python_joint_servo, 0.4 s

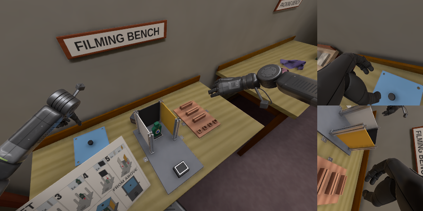R joints 90 65 -99 84 135 -46 -112, 550 -314 271, 60 9 -79, -12 99 2, 18, tips 15 30 124, 24 63 125, 6 64 125, -10 40 66, -21 39 60. L joints 33 50 -31 111 22 -115 102, 442 397 205, 11 -3 -99, -23 -97 0, 51, tips 15 -13 124, 24 -79 126, 6 -79 125, -10 -40 66, -21 -39 59. Torso joints 381. Base. Head -2 46. Camera 72 -3 694, 69 -3 -72, -4 -100 0
right.servo_j([1.578, 1.135, -1.730, 1.468, 2.348, -0.804, -1.949])
right.gripper.move(0.018)
right.move_thumb(0.015, 0.030, 0.124)
right.move_index(0.024, 0.063, 0.125)
right.move_middle(0.006, 0.064, 0.125)
right.move_ring(-0.010, 0.040, 0.066)
right.move_little(-0.021, 0.039, 0.060)
left.servo_j([0.578, 0.876, -0.537, 1.940, 0.377, -2.004, 1.775])
left.gripper.move(0.051)
left.move_thumb(0.015, -0.013, 0.124)
left.move_index(0.024, -0.079, 0.126)
left.move_middle(0.006, -0.079, 0.125)
left.move_ring(-0.010, -0.040, 0.066)
left.move_little(-0.021, -0.039, 0.059)
torso.move(0.381)
base.move(0.000, 0.000, 0.000)
head.move(-0.036, 0.804)

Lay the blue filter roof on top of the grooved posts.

right.move_little(-0.021, 0.039, 0.059)
left.servo_j([0.704, 0.729, -0.841, 1.553, 0.410, -2.009, 1.847])
left.gripper.move(0.050)
left.move_thumb(0.015, -0.015, 0.124)
left.move_index(0.024, -0.080, 0.126)
left.move_middle(0.006, -0.080, 0.125)
